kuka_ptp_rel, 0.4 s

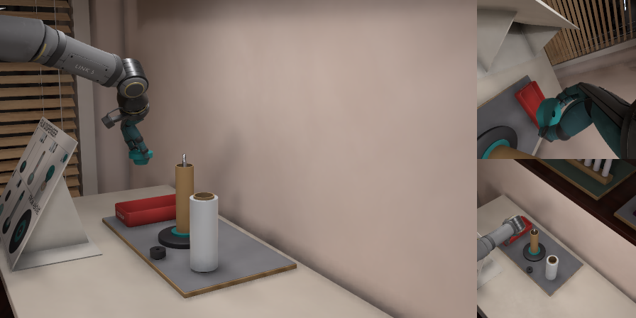R joints 46 46 56 86 3 48 -105, 571 41 982, 37 0 -93, 0 100 0, 48, tips 13 9 105, 18 70 105, 3 69 105. Torso joints 554. Base. Camera 148 -1105 1241, 50 84 -22, 86 -51 1

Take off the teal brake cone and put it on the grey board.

PTP_REL {A1 -2.11, A2 10.93, A3 -4.23, A4 1.75, A5 -3.07, A6 -9.16, A7 -5.97}
GRIP(32.9)
